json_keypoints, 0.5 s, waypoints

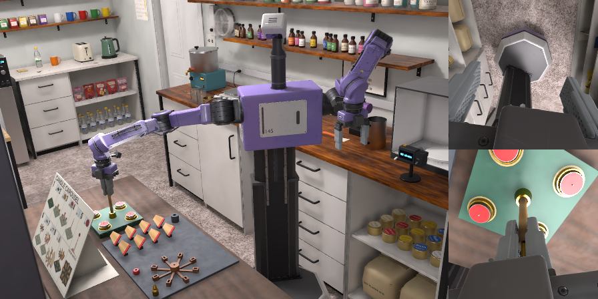R 183 -744 142, 1 0 -100, -39 -92 0, 11. L 424 183 357, 0 0 -100, 25 -97 0, 94. Base. Camera 1908 -370 987, -92 6 -38, 9 99 -7
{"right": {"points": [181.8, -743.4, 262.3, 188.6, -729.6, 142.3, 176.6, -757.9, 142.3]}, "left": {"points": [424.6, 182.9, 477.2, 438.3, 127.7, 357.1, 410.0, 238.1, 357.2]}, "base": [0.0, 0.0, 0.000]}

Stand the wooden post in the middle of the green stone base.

{"right": {"points": [181.5, -742.8, 263.1, 193.6, -717.8, 143.0, 171.5, -770.1, 143.3]}, "left": {"points": [424.4, 183.3, 477.3, 438.2, 128.1, 357.3, 409.8, 238.5, 357.3]}}
